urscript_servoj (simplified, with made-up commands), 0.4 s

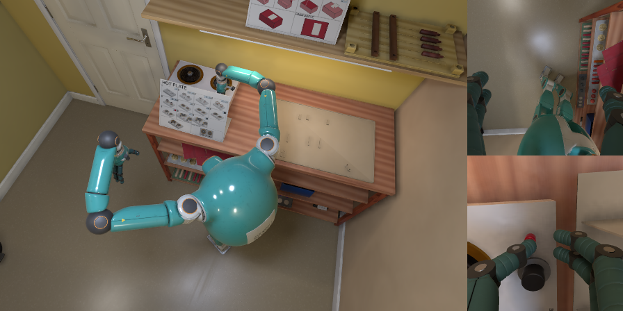R joints 97 66 -98 68 -68 79 75, 544 -375 962, -5 3 -100, -53 85 5, 19, tips 0 -19 146, 12 18 146, -12 17 146. L joints 110 91 -70 109 -61 107 -15, 361 320 1189, 0 0 -100, 47 -88 0, 126, tips 0 75 145, 12 -74 147, -12 -74 147. Torso joints 484. Base. Camera -322 323 2313, 33 -32 -89, -65 -76 3
right: servoj([1.6940, 1.1594, -1.7081, 1.1866, -1.1944, 1.3768, 1.3138])
right: rq_move(216)
right: set_thumb([0.000, -0.019, 0.146])
right: set_index([0.012, 0.018, 0.146])
right: set_middle([-0.012, 0.017, 0.146])
left: servoj([1.9266, 1.5851, -1.2265, 1.8951, -1.0728, 1.8659, -0.2552])
left: rq_move(0)
left: set_thumb([0.000, 0.075, 0.145])
left: set_index([0.012, -0.074, 0.147])
left: set_middle([-0.012, -0.074, 0.147])
set_torso([0.484])
set_base([0.000, 0.000, 0.0000])

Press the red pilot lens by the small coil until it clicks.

right: servoj([1.6780, 1.1526, -1.7083, 1.1816, -1.1966, 1.3622, 1.3117])
right: set_thumb([0.000, -0.019, 0.145])
left: servoj([1.9271, 1.5828, -1.2266, 1.8928, -1.0736, 1.8664, -0.2551])
